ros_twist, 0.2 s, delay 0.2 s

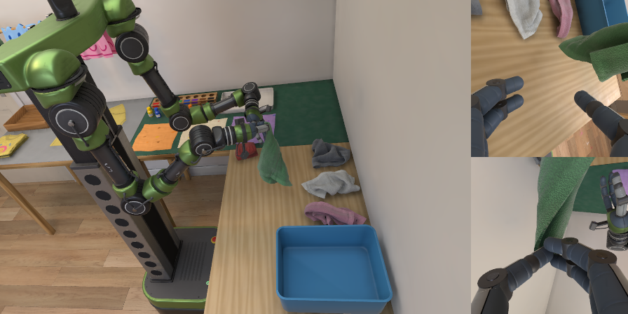R 556 -37 412, 52 74 -42, -85 41 -34, 0, tips 0 -5 143, 12 3 144, -12 7 145. L 531 151 200, 33 -63 -71, -33 -78 54, 57, tips 0 37 145, 12 -37 146, -12 -37 146. Base. Camera 651 -893 1062, -18 73 -66, 98 9 -17

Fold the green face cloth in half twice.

right_twist: {linear: {x: 0.000, y: 0.000, z: 0.000}, angular: {x: 0.00, y: 0.00, z: 0.00}}
right_gripper: {position: 0.000}
right_thumb: {thumb_x: 0.000, thumb_y: 0.000, thumb_z: 0.000}
right_index: {index_x: 0.000, index_y: 0.000, index_z: 0.000}
right_middle: {middle_x: 0.000, middle_y: 0.000, middle_z: 0.000}
left_twist: {linear: {x: 0.034, y: -0.008, z: 0.002}, angular: {x: -0.03, y: 0.58, z: 0.12}}
left_gripper: {position: 0.055}
left_thumb: {thumb_x: 0.000, thumb_y: -0.007, thumb_z: -0.003}
left_index: {index_x: 0.000, index_y: 0.000, index_z: 0.000}
left_middle: {middle_x: 0.000, middle_y: 0.005, middle_z: 0.000}
cmd_vel: {linear: {x: 0.000, y: 0.000}, angular: {z: 0.00}}
